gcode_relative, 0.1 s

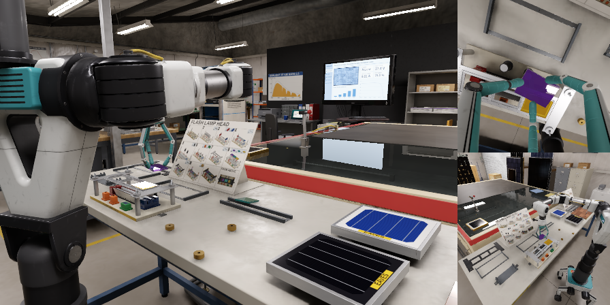R 528 74 140, 0 0 -100, -58 -82 0, 50, tips 0 -28 198, 29 15 199, -30 15 199. Base. Camera -424 -527 374, 93 32 -18, 32 -95 -2

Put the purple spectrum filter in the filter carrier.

G91 G1 X0.1 Y24.5 Z-0.5 A-0.3 B-0.3 C1.6 S35.7
